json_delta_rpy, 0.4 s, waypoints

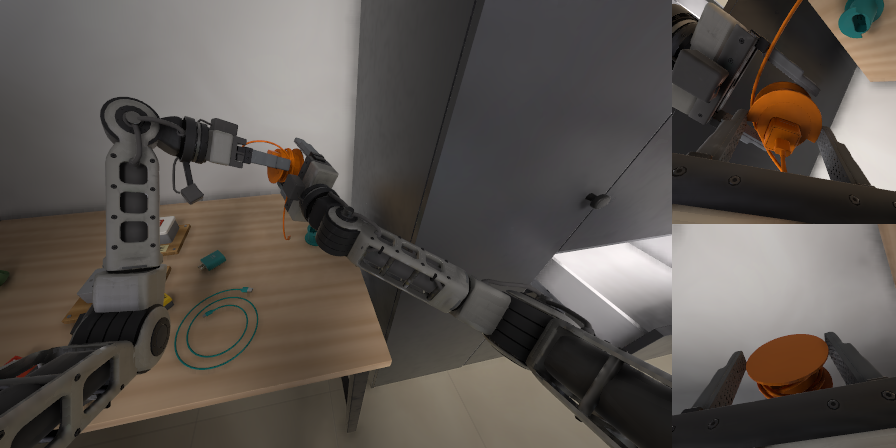R 585 93 421, 88 47 12, -12 46 -88, 89. L 563 124 438, 48 -75 -45, 75 62 -24, 79. Base. Head 0 39. Camera 126 0 629, 78 0 -62, 0 -100 0

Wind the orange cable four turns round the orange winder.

{"right": {"position": {"x": 0.1, "y": -0.3, "z": 0.0}, "rotation": {"roll": 0.0, "pitch": 0.1, "yaw": 0.0}}, "left": {"position": {"x": -0.1, "y": -0.1, "z": 0.3}, "rotation": {"roll": 0.1, "pitch": -0.2, "yaw": -0.1}, "grip": 0.62}, "head": {"pan": 0.1, "tilt": 0.0}}
